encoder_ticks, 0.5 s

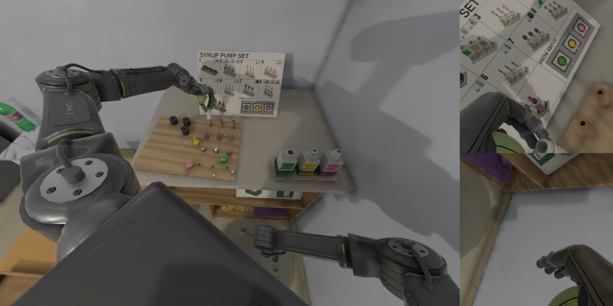R joints 56 2 -126 93 -135 94 -83, 241 -77 686, -36 -56 -75, 91 -4 -40, 96, tips 15 -12 123, 21 106 124, 4 106 125, -13 107 122, -28 104 102. L joints 79 77 -95 81 84 -37 10, 519 512 924, 1 -1 -100, -100 -4 -1, 13, tips 15 -33 124, 24 -62 126, 6 -61 126, -10 -40 64, -22 -39 58. Torso joints 462. Base. Head 37 53. Camera 81 48 1422, 47 36 -80, 61 -79 0
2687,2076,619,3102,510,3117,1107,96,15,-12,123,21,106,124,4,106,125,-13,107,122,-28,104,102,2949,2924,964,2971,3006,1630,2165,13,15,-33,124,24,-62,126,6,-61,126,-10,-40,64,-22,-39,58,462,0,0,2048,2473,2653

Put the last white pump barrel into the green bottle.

2687,2076,619,3103,510,3118,1108,96,15,-12,123,21,106,124,4,106,125,-13,107,122,-28,104,102,3001,2947,1008,3004,3003,1534,2165,1,16,-43,121,23,-56,124,6,-55,123,-10,-40,60,-21,-40,54,462,0,0,2048,2473,2653
